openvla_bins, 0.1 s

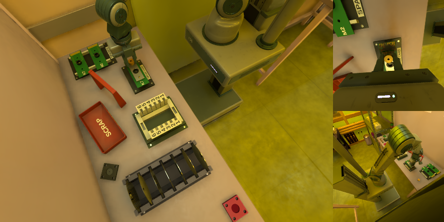R -147 -204 657, 3 37 93, 91 -40 13, 23. Base. Camera 1440, -4 -37 -93

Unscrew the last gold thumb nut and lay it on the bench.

128 128 128 127 113 88 1 128 128 128
